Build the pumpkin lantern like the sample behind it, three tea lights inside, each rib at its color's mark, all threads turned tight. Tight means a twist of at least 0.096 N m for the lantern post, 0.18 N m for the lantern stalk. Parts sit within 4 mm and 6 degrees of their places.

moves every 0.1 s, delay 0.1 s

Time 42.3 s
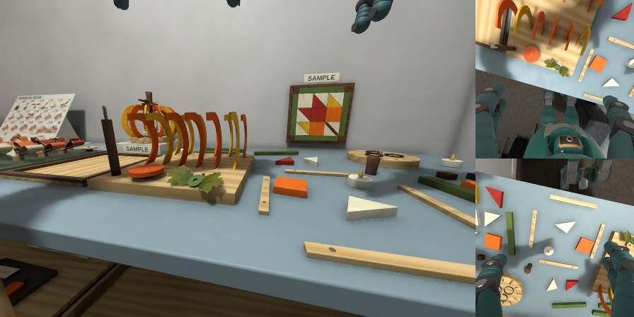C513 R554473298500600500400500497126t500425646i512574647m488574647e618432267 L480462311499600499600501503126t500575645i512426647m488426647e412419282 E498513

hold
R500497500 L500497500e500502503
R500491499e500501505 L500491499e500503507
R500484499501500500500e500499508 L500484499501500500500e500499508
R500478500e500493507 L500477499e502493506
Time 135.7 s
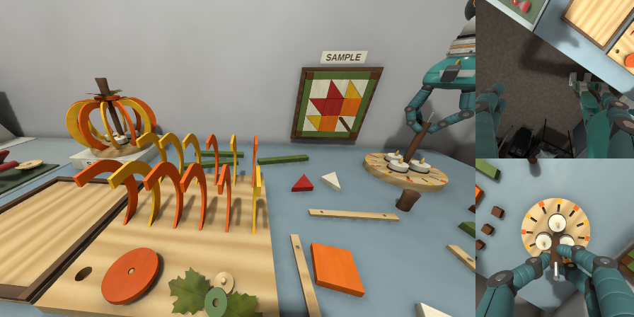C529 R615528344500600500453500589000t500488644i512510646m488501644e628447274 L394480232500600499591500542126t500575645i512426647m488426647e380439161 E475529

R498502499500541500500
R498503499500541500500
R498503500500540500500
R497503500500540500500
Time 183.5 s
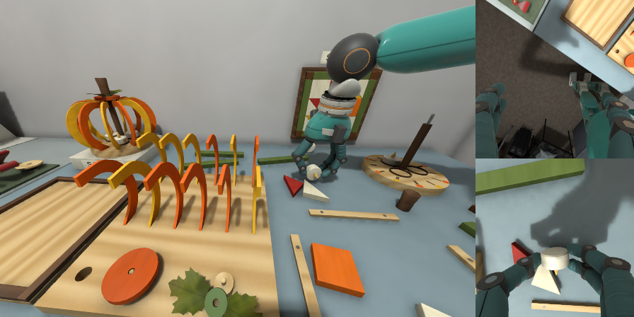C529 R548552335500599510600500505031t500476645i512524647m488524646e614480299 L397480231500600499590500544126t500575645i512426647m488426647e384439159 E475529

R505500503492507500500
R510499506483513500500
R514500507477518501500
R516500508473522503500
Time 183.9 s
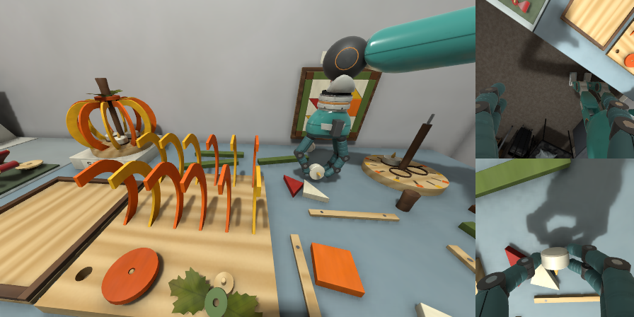C529 R551552335499599489599499486031t500476645i512524647m488524646e610482298 L394480232500600499591500542126t500575645i512426647m488426647e380439161 E475529

R519501508471524507500
R520502508471525510500
R521504508472525512500
R520505507475523513500
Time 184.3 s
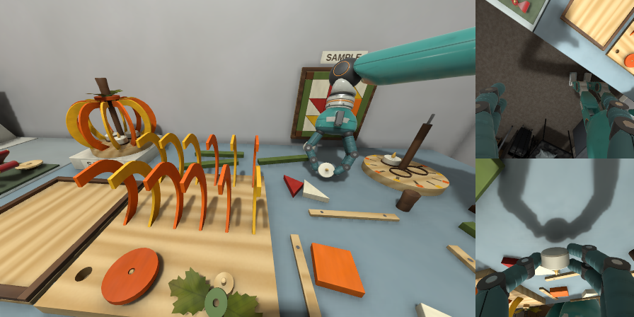C529 R560552339475584452588500453031t500476645i512524647m488524646e607488302 L397480230500600500590500544126t500575645i512426647m488426647e384439159 E475529

R518507505479520512500
R514508504484516511500
R508507502491509506500
R503505501497503502500
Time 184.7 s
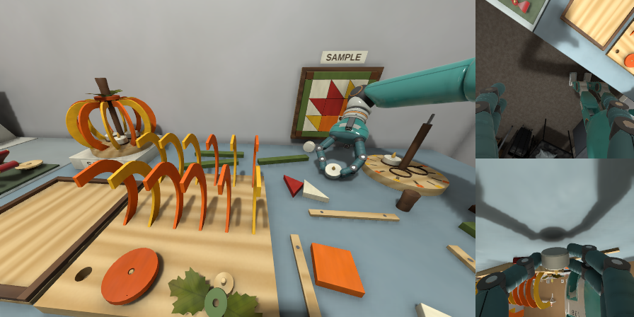C529 R565555341450565442575499434031t500476645i512524647m488524646e600495304 L397480231500600499590500544126t500575645i512426647m488426647e384439159 E475529

hold
hold
hold
R500501501
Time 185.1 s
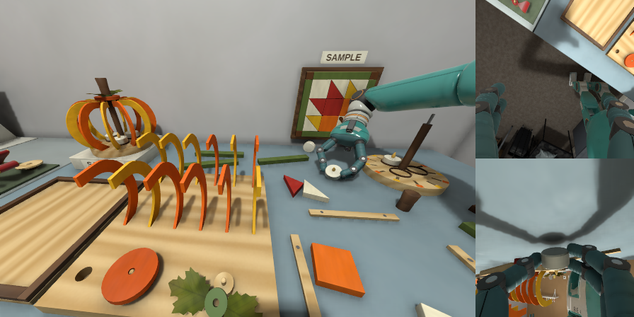C529 R565555341450564442575499434031t500476645i512524647m488524646e600496304 L397480231500600500590500544126t500575645i512426647m488426647e384439159 E475529

R500502500
hold
hold
hold
R500501501
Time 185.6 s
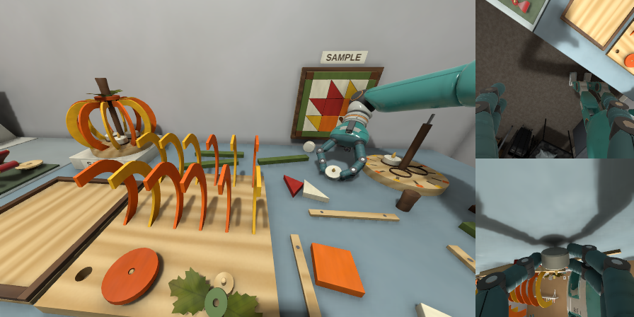C529 R565556341450565442575499434031t500476645i512524647m488524646e600496304 L397480230500600499590500544126t500575645i512426647m488426647e384439159 E475529

R500502500
R500501500
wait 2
R500501500
R500502500
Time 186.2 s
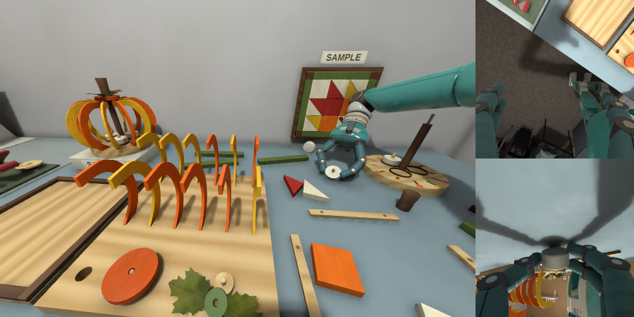C529 R565556341450565442575498434031t500476645i512524647m488524646e599496304 L397480231500600499590500544126t500575645i512426647m488426647e384439159 E475529

hold
hold
R500501500t500506498i500495499m500496499
R500500500t500501500i500500501m500499500
Rt500498500i500502500m500502500
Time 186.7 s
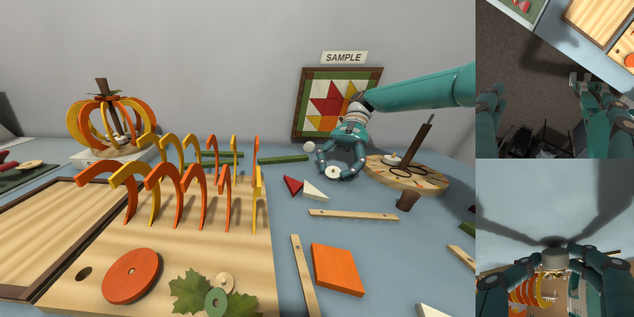C529 R564556339449565443574498432032t500475645i512524647m488524646e598496302 L394480232500600499591500542126t500575645i512426647m488426647e380439161 E475529

Rt500497500i500503500m500503500
Rt500497500i500504500m500504500
Rt500492500i500509500m500508500
Rt500491500i500512500m500508500
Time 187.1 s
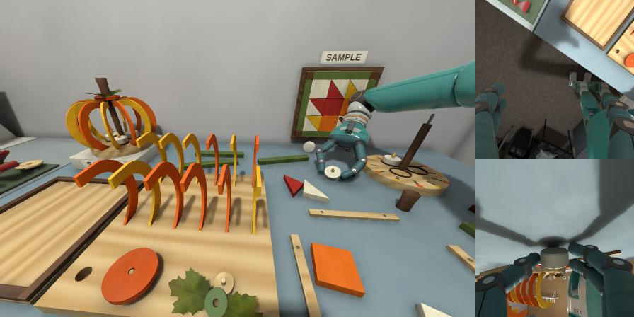C529 R565556341450565442575498434040t500471646i512528647m488528646e599496304 L397480231500600499590500544126t500575645i512426647m488426647e384439159 E475529

R501500501i500512500
R502498503i500509499m500504500
R503494505i500503500
R506491507i500498500
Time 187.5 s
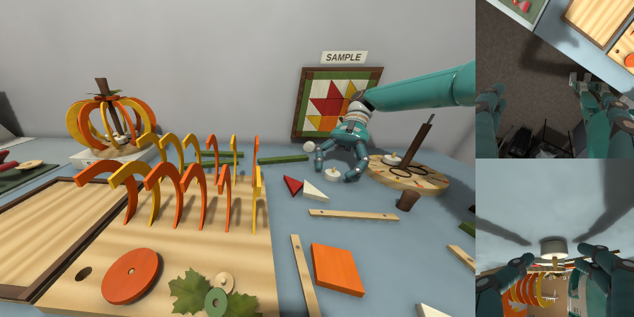C529 R566555342450565442575499434056t500464645i512539646m488535646e598495305 L397479231500600499590500544126t500575645i512426647m488426647e384439159 E475529

R509489509
R509488511i500497500
R508489510
R501501501
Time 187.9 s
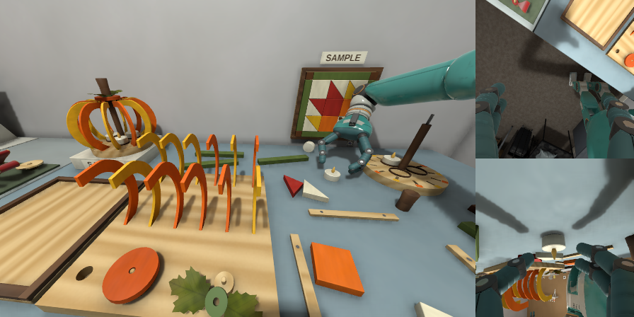C529 R567552343449565443574499432055t500463646i512536647m488535646e594494305 L394480232500600500591500542126t500575645i512426647m488426647e381439161 E475529

R501501500
hold
hold
hold
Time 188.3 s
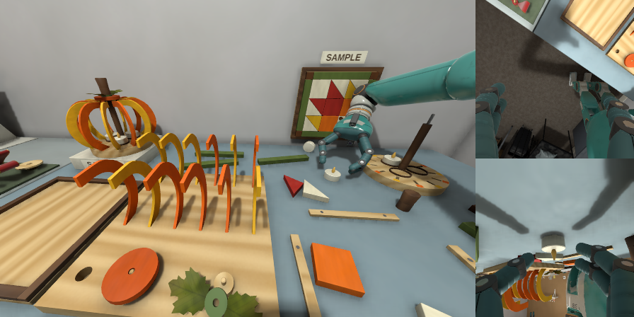C529 R568552343449565443574499432055t500463646i512536646m488535646e594494304 L394480232500600499591500542126t500575645i512426647m488426647e380439161 E475529

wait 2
R500500501e499493503
Re499489504
hold
Re499492503
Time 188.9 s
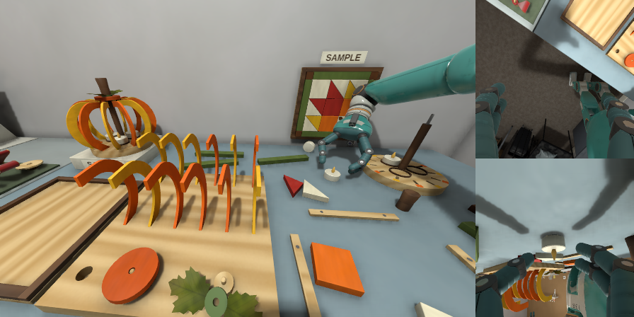C529 R568552343449564443574498432055t500463646i512536646m488535646e594492306 L394480232500600500591500542126t500575645i512426647m488426647e380439161 E475529

hold
R501500501e498491503
Re498490504
hold
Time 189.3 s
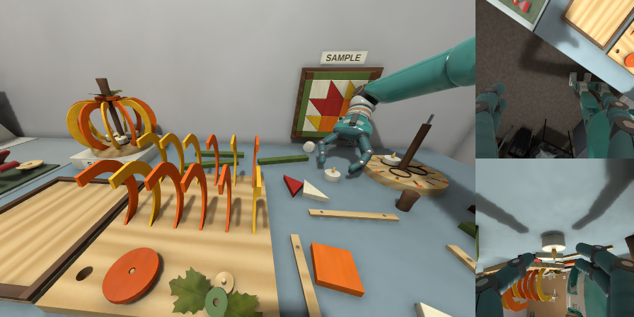C529 R567552343449564443574498432055t500463646i512536646m488535646e593488307 L394480232500600500591500542126t500575645i512426647m488426647e381439161 E475529

Re498493503
R501500501
R501500502502500499500e500488503
R499498501506500495500e513472499
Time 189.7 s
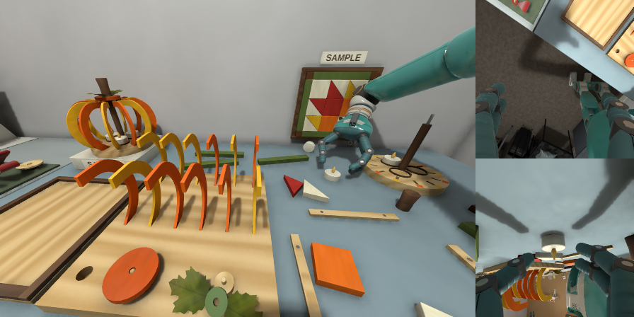C529 R568552343449565444574499432055t500463646i512536646m488535646e593484308 L394480232500600499591500542126t500575645i512426647m488426647e381439161 E475529

R497496497509500492500
R497496494512500490500
R496496495513500489500
R495495497514500489500
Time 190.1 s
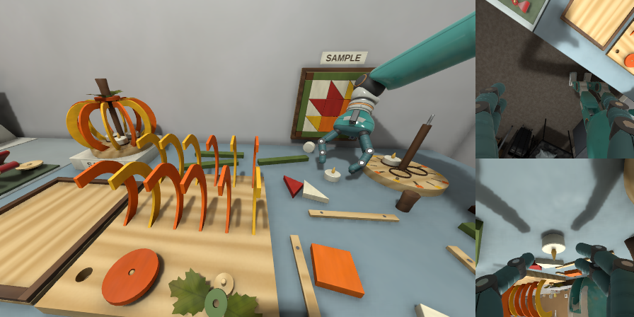C529 R564549343460580455574499433055t500463646i512536646m488535646e602466306 L393477232500600499590500543126t500575645i512426647m488426647e380436160 E475529

R496496497514500488500
R496496496514500488500
R495496496514500488500
R495496495514501488500
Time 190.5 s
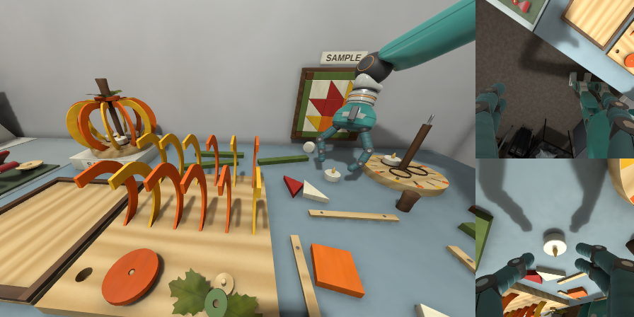C529 R563547341476593474574500432055t500463646i512536646m488535646e608456301 L393477232500600499590500543126t500575645i512426647m488426647e380436160 E475529

R494495496514501488500e502476494
R496496497510500492500e498478497
R498498498505500497500
R500500499501500499500
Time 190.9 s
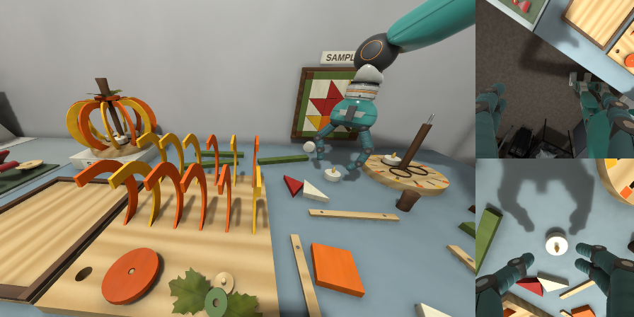C529 R563549339487598488572501431055t500463646i512536646m488535646e610451297 L394480232500600499591500542126t500575645i512426647m488426647e380439161 E475529

hold
hold
R499501499499489500500
R499502498499472500500
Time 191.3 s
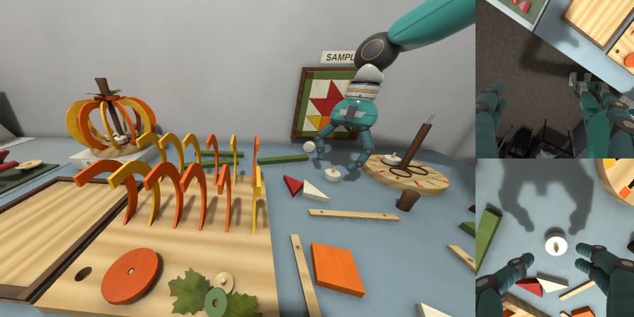C529 R564549340489598487578501437055t500463646i512536646m488535646e611451300 L397479230500600500590500544126t500575645i512426647m488426647e384439159 E475529

R499502498499472500500
R499501499499486500500
hold
hold
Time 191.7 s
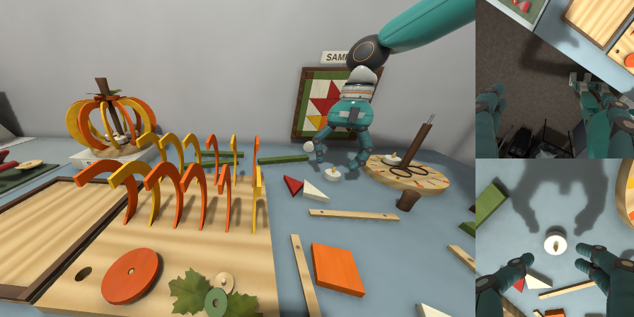C529 R564549340492598484591500459055t500463646i512536646m488535646e609452302 L397479230500600499590500544126t500575645i512426647m488426647e384439159 E475529

R501510500501500500500
R501519500
R501520499
R500515500
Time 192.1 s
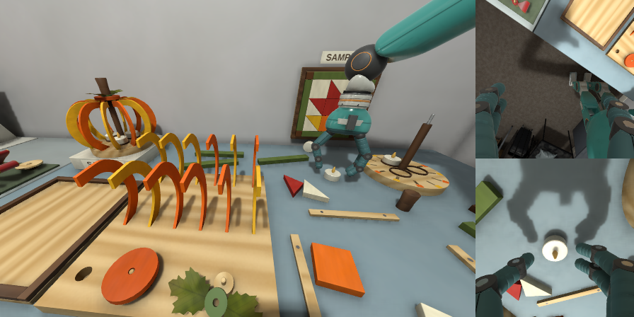C529 R563555338492598485590501457055t500463646i512536646m488535646e607455301 L394480232500600499591500542126t500575645i512426647m488426647e380439161 E475529

R500508500
hold
hold
R500501500t500504500i500496500m500496500
Rt500505500i500495500
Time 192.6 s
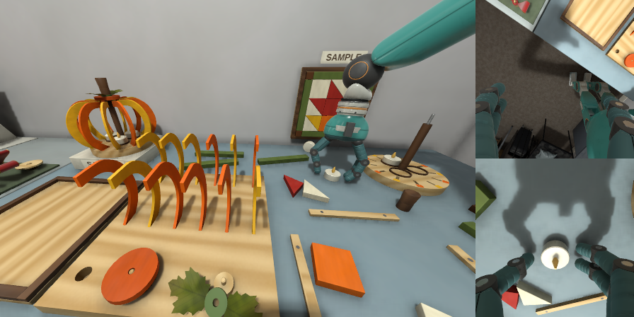C529 R564557340492598485591501459054t500464646i512535647m488535646e607456304 L397479231500600500590500544126t500575645i512426647m488426647e384439159 E475529

R500501500t500505500i500495500m500495500
Rt500505500i500495500m500496500
Rt500505500i500495500m500495500
Rt500505500i500495500
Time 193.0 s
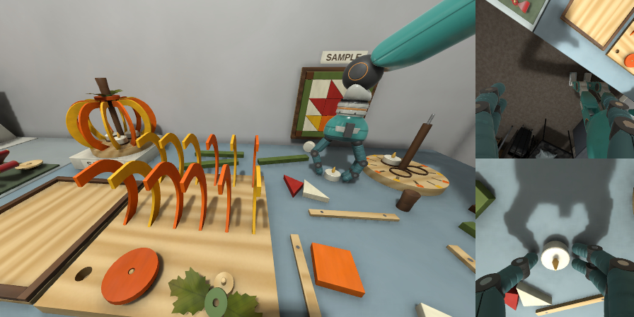C529 R564557340492598485591501459042t500470646i512530647m488529646e607456304 L397479230500600499590500544126t500575645i512426647m488426647e384439159 E475529

Rt500505500i500495500m500496500
Rt500505500i500495500m500496500
Rt500505500i500495500m500496500
Rt500502500i500495500m500496500
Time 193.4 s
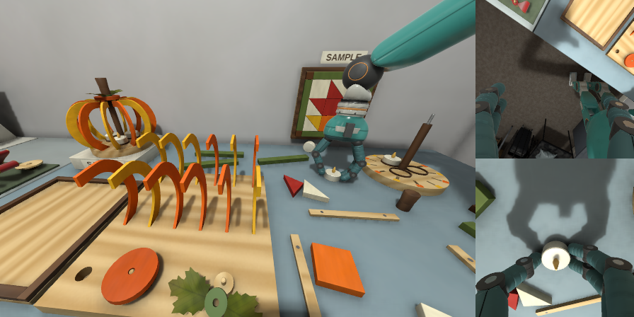C529 R564557340492598485591501459032t500475646i512525647m488525646e607456304 L397479230500600499590500544126t500575645i512426647m488426647e384439159 E475529

R500496500t500500499i500500499m500496501
R500492500t500503499i500498499m500499500
R500486500t500508498i500496499m500498499
R500484500t500512497i500492499m500495498
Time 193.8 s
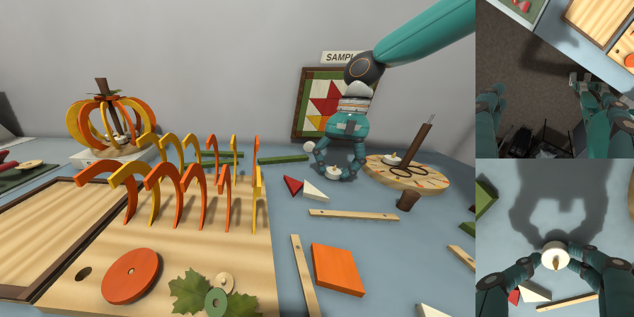C529 R564554340492598485591501459031t500476645i512525646m488524647e608454303 L397479231500600499590500544126t500575645i512426647m488426647e384439159 E475529

R500489500t500512497i500491498m500492498
Ri500490498
Ri500490497m500491497
hold
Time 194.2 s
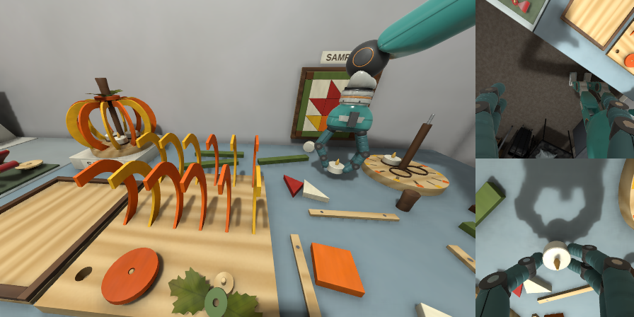C529 R563552338492598485590501457029t500478645i512524647m488523647e608453300 L394480232500600499591500542126t500575645i512426647m488426647e380439161 E475529

R501498500500499500500
R504489500500493500500
R507480499500485500500e504488494
R512482498500476500500
